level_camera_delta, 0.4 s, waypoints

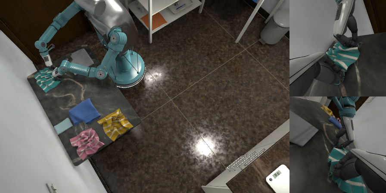R -844 1643 930, 0 100 -3, 24 -3 -97, 0, tips 13 44 124, 22 47 125, 3 45 124. L -769 1645 831, -3 100 -1, 98 3 19, 0, tips 16 -42 124, 21 -49 125, 4 -45 125. Base. Camera 2409, -3 93 37, 100 3 0

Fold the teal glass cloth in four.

R500486501500500499500t507535480i495477486m502491494 L502484497500501499500t505464480i498522487m502511493 B500500500
